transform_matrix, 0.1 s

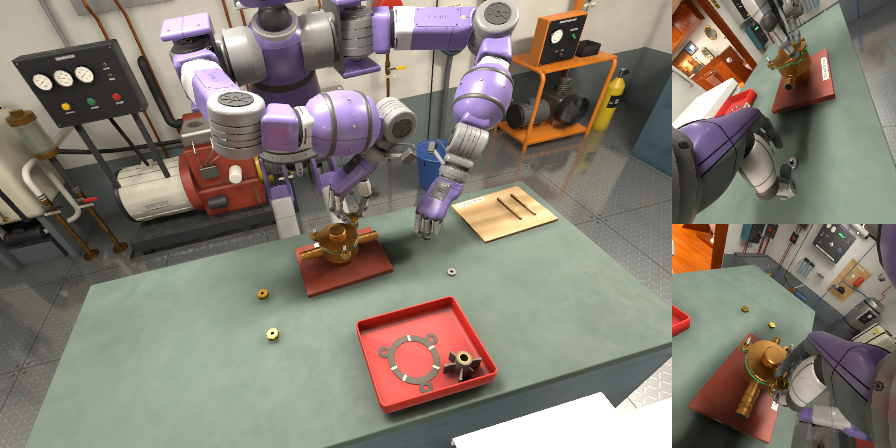R 384 51 113, 0 0 -100, -4 -100 0, 16, tips 14 30 124, 24 61 126, 6 61 125, -10 42 56. L 417 225 24, 0 0 -100, -50 87 0, 16, tips 17 -26 106, 17 -68 108, 6 -44 74, -10 -40 66. Base. Camera 952 -94 607, -74 14 -66, 28 95 -12
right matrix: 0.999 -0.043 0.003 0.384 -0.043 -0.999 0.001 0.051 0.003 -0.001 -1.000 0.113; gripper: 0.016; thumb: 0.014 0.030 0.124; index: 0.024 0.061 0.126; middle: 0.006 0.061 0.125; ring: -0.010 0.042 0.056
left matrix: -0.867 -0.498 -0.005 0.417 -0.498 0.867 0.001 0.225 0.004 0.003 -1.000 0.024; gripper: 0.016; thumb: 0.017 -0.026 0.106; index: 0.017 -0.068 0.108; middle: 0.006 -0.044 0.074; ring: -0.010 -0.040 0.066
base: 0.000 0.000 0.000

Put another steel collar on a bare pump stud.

right matrix: 0.858 -0.514 0.004 0.385 -0.514 -0.858 -0.001 0.051 0.003 -0.001 -1.000 0.114; gripper: 0.001; thumb: 0.019 0.052 0.116; index: 0.022 0.049 0.121; middle: 0.006 0.052 0.121
left index: 0.017 -0.069 0.108; middle: 0.006 -0.044 0.073; ring: -0.010 -0.040 0.065
